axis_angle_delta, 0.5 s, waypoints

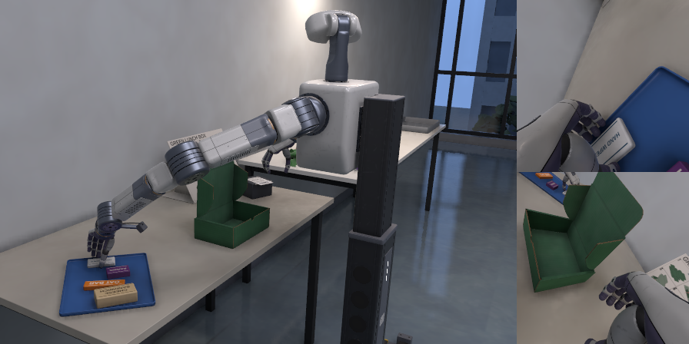R 377 -257 982, 1 0 -100, 76 65 1, 57, tips 15 11 124, 21 83 125, 4 83 125, -13 84 122, -27 85 109. L 622 465 802, 21 13 -97, -71 70 -6, 51, tips 15 -16 124, 20 -87 125, 4 -78 125, -12 -76 122, -27 -78 109. Base. Camera -541 1512 1509, 48 -84 -26, -86 -50 3

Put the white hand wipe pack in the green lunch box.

right position: 0.1 0.1 0.0; rotation: -0.57 0.82 -0.01 0.1; gripper: 5.7; thumb: 0.0 0.0 0.0; index: 0.0 -0.1 0.0; middle: 0.0 0.0 0.0; ring: 0.0 -0.1 0.0; little: 0.0 0.0 0.0
left position: -0.1 0.2 -0.5; rotation: 0.64 0.77 -0.02 0.8; gripper: 3.0; thumb: 0.1 -1.3 -0.2; index: 0.0 1.2 0.0; middle: 0.0 0.8 -0.2; ring: 0.0 0.2 0.0; little: 0.0 0.2 0.0
